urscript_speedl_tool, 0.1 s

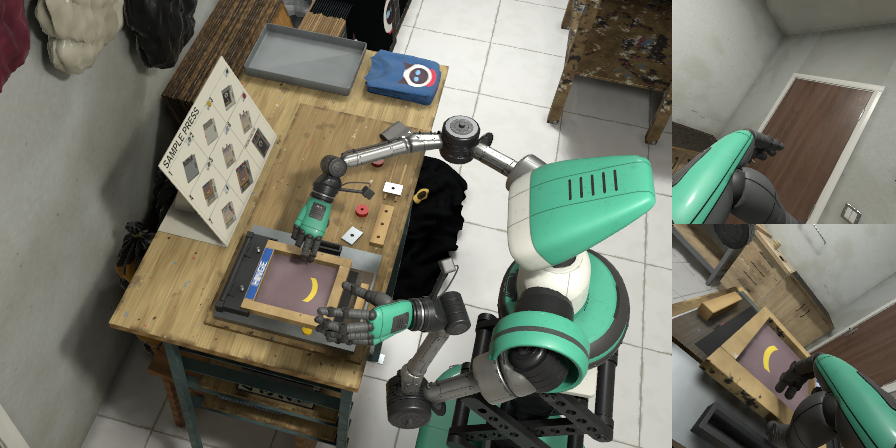R -10 1574 1166, -22 97 -14, -24 -19 -95, 34, tips 15 22 125, 24 71 125, 6 71 125, -10 41 65, -22 39 59. L 41 1183 768, -92 9 39, 38 44 81, 96, tips 15 12 123, 21 -106 124, 4 -106 125, -13 -107 122, -28 -104 102. Base. Camera 1640, 3 78 62, 100 -4 0

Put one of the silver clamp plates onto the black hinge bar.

speedl(in_tool([-0.017, 0.018, -0.107, 0.00, 0.00, 0.00]), a=5) # right
rq_move(166) # right
set_thumb([0.000, 0.000, 0.000]) # right
set_index([0.000, 0.000, 0.000]) # right
set_middle([0.000, 0.000, 0.000]) # right
set_ring([0.000, 0.000, 0.000]) # right
set_little([0.000, 0.000, 0.000]) # right
speedl(in_tool([0.000, 0.000, 0.000, 0.00, 0.00, 0.00]), a=5) # left
rq_move(0) # left
set_thumb([0.000, 0.000, 0.000]) # left
set_index([0.000, 0.000, 0.000]) # left
set_middle([0.000, 0.000, 0.000]) # left
set_ring([0.000, 0.000, 0.000]) # left
set_little([0.000, 0.000, 0.000]) # left
set_base([0.000, 0.000, 0.00])
